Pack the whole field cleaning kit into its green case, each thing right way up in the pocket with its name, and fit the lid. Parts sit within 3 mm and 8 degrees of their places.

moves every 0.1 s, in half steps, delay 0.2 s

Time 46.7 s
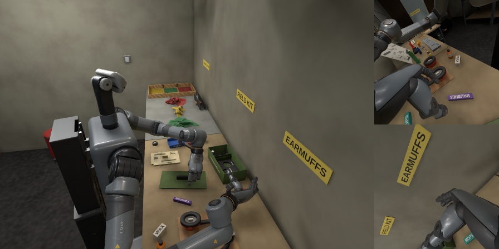C529 R555650411511497599593535491096t517487622i529606623m506607625r482607621e449664329 L499687443486599504499496600037t516490623i527418625m506456575r487459567e452661528

L449506392496530494500
L449508392496530494500
L449510394494528495500
L449512396494528495500
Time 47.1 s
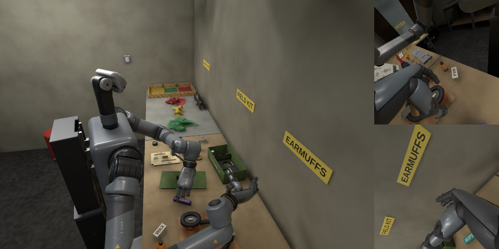C529 R555650411511497599593535491096t517487622i529606623m506607625r482607621e449664329 L488689419491600503521498598037t516490623i527418625m506456575r487459567e460662514

L451516396494528495500
L451520396494528495500e536464429
L454524404494524495500e543438440
L463530419496516496500e535440445
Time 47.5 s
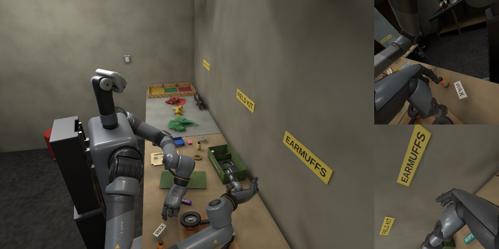C529 R555650411511497599593535491096t517487622i529606623m506607625r482607621e449664329 L478692396496600501542501591037t516490623i527418625m506456575r487459567e466659497

R500500500 L473534440496508498500e522456456
L485534467e514470475
L495526488e511476491
L500512498498500500500e508480499
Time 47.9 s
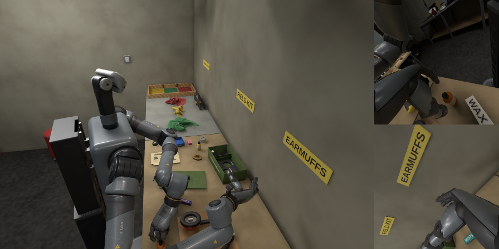C529 R555650411511496599593535491096t517487622i529606623m506607625r482607621e448664329 L470699380498600499552502586037t516490623i527418625m506456575r487459567e472648487

L502504502e506486501
Le504490502
hold
hold
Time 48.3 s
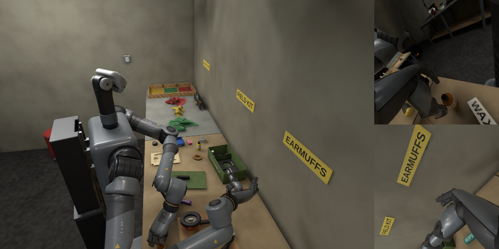C529 R555650411511497599593535491096t517487622i529606623m506607625r482607621e449664329 L470701379498600498552502585037t516490623i527418625m506456575r487459567e473645487

hold
hold
L502516500t500494500i499505500e502494498
L504532500t500488500i499511500e504488496
L502532500t500488500i499512500e502492496
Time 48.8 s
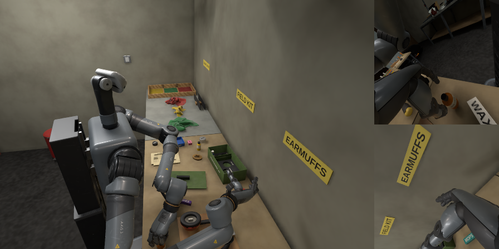C529 R555650411511497599593535491096t517487622i529606623m506607625r482607621e449664329 L470701379498600498552503585037t516490623i527418625m506456575r487459567e473645487

L500524500t500490500i499512500
L500514502t500492500i499512500
L500504502t500492500i499505500
Lt500492500i499506500
